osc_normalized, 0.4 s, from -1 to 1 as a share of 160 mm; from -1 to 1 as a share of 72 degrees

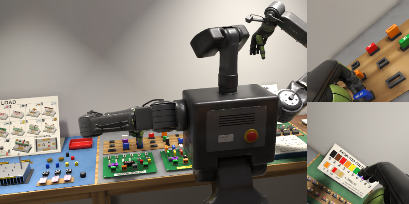R 424 -284 469, 0 0 -100, 100 0 0, 96, tips 15 -12 123, 21 106 124, 4 106 125, -13 107 122, -28 104 102. L 539 272 36, 4 1 -100, -100 0 -4, 7, tips 15 -36 124, 23 -58 126, 6 -58 125, -10 -40 62, -21 -39 56. Base. Camera -997 371 753, 94 -11 -31, -13 -99 -5

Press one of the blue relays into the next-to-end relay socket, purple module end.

[0.000, 0.000, 0.000, 0.000, 0.000, 0.000, -1.00, 0.000, 0.000, 0.000, 0.000, 0.000, 0.000, 0.000, 0.000, 0.000, 0.000, 0.000, 0.000, 0.000, 0.000, 0.000, -0.048, 0.063, 0.196, 0.000, 0.001, 0.099, 1.00, 0.000, 0.000, 0.000, -0.001, 0.011, -0.004, 0.000, 0.000, 0.000, 0.001, 0.000, -0.016, -0.003, 0.001, -0.009, 0.000, 0.000, 0.000]
